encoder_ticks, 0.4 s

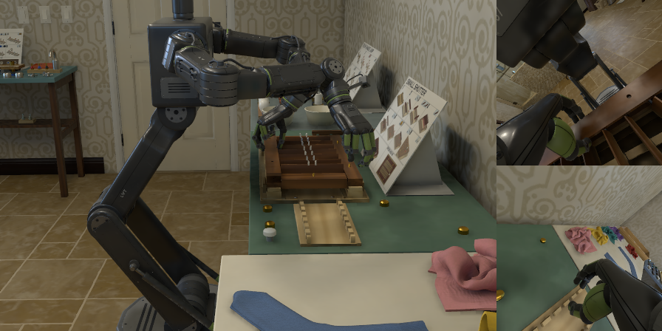R joints 73 71 -74 104 -133 91 -89, 484 -463 152, 0 0 -100, 50 -87 0, 32, tips 15 24 124, 24 70 125, 6 70 125, -10 40 67, -21 39 59. L joints 82 4 -101 90 120 -80 -100, 280 -64 75, -1 -5 -100, 100 1 -1, 34, tips 15 -20 124, 24 -69 125, 6 -69 125, -10 -43 56, -22 -42 51. Torso joints 434. Base. Camera 245 -1896 588, -2 95 -30, 100 1 -2
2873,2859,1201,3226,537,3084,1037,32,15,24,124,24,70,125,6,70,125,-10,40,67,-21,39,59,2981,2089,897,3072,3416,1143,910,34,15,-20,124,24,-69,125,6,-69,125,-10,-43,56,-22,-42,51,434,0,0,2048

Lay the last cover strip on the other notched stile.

2873,2859,1201,3227,537,3084,1037,32,15,24,124,24,70,125,6,70,125,-10,40,67,-21,39,59,2975,2089,895,3067,3411,1144,905,20,16,-44,118,23,-59,122,6,-56,120,-10,-43,56,-22,-42,51,434,0,0,2048
